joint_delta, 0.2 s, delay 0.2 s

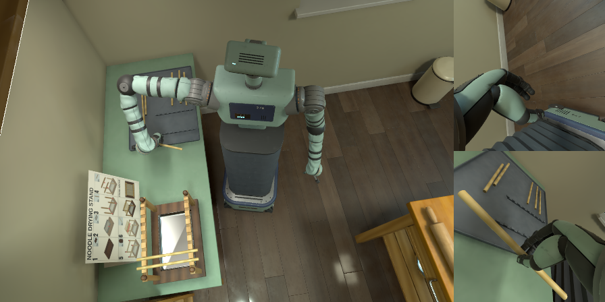R joints -19 98 -28 115 121 -91 -132, 102 -493 925, 0 -1 -100, -99 11 0, 7, tips 13 28 105, 18 48 106, 4 48 106. L joints -12 16 -10 46 38 -69 148, 39 354 555, 5 -40 -92, 79 -55 28, 30, tips 13 -18 104, 17 -61 105, 3 -60 105. Torso joints 369. Base. Camera 723 39 2300, -40 -11 -91, -12 99 -6

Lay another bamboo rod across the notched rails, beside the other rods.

R680488501418772385747493t501512496i499493498m500495498 L500500500500500500500499t500500500 B500500500
